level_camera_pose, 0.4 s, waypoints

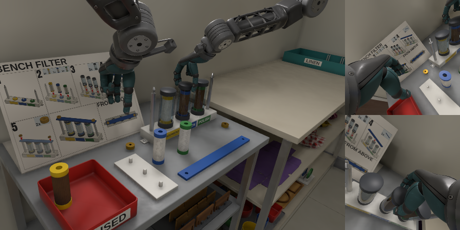R 76 315 904, 0 100 0, -64 0 77, 64, tips 15 7 125, 24 86 125, 6 86 126, -10 40 65. L -108 270 600, 0 100 0, 57 0 -82, 54, tips 15 -13 125, 24 -81 126, 6 -81 126, -10 -40 66. Base. Camera 487, 4 44 90, 100 -9 0
R519579476500600500436500577064t500500500i500500500m500500500r500500500 L473568400500600500557500418054t500500500i500500500m500500500r500500500 B500500500

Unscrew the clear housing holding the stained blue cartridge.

R519579476500600501523499597060t500505500i500498500m500498500
